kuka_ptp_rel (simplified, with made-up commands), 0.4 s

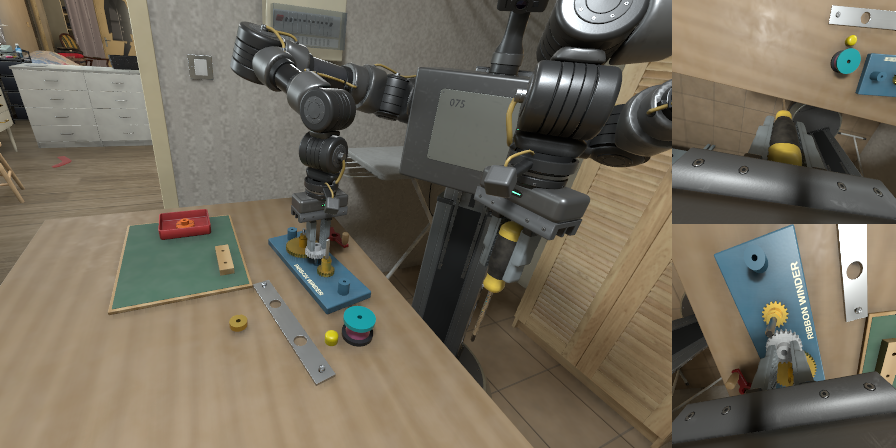R joints 106 31 -113 122 -71 4 -64, 445 -210 74, 0 -1 -100, 90 -44 1, 19. L joints 123 18 -113 100 -73 29 139, 520 147 224, 0 0 -100, -52 -85 0, 29. Torso joints 706. Base. Camera 958 156 462, -75 -47 -47, -57 82 8

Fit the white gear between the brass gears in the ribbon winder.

R: PTP_REL {A1 -0.02, A2 -0.26, A3 0.05, A4 -0.02, A5 -0.02, A6 0.01, A7 0.24}
R: GRIP(0.0)
L: PTP_REL {A1 -0.01, A2 0.14, A3 -0.03, A4 0.06, A5 0.03, A6 -0.03, A7 -0.07}
L: GRIP(0.5)
